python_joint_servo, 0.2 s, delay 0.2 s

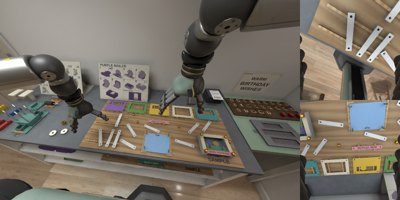R joints 144 24 -108 117 -71 46 93, 404 -76 317, 0 0 -100, 0 100 0, 126, tips 0 -75 145, 23 74 147, 0 74 147, -23 74 147. L joints 138 68 -129 129 -84 17 -98, 398 350 161, 0 -1 -100, 44 -90 1, 126, tips 0 76 145, 23 -74 147, 0 -74 147, -23 -74 147. Torso joints 671. Base. Camera 136 11 603, 72 8 -68, 11 -99 0
right.servo_j([2.513, 0.417, -1.893, 2.044, -1.242, 0.796, 1.621])
right.gripper.move(0.126)
right.move_thumb(0.000, -0.075, 0.145)
right.move_index(0.023, 0.074, 0.147)
right.move_middle(0.000, 0.074, 0.147)
right.move_ring(-0.023, 0.074, 0.147)
left.servo_j([2.401, 1.186, -2.249, 2.246, -1.469, 0.294, -1.713])
left.gripper.move(0.126)
left.move_thumb(0.000, 0.076, 0.145)
left.move_index(0.023, -0.074, 0.147)
left.move_middle(0.000, -0.074, 0.147)
left.move_ring(-0.023, -0.074, 0.147)
torso.move(0.671)
base.move(0.000, 0.000, 0.000)

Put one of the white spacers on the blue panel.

right.servo_j([2.418, 0.349, -1.914, 2.016, -1.192, 0.701, 1.589])
right.gripper.move(0.107)
right.move_thumb(0.000, -0.062, 0.145)
right.move_index(0.023, 0.060, 0.147)
right.move_middle(0.000, 0.060, 0.147)
right.move_ring(-0.023, 0.060, 0.147)
left.servo_j([2.343, 1.192, -2.264, 2.244, -1.429, 0.234, -1.713])
left.gripper.move(0.108)
left.move_thumb(0.000, 0.062, 0.145)
left.move_index(0.023, -0.060, 0.147)
left.move_middle(0.000, -0.060, 0.147)
left.move_ring(-0.023, -0.060, 0.147)
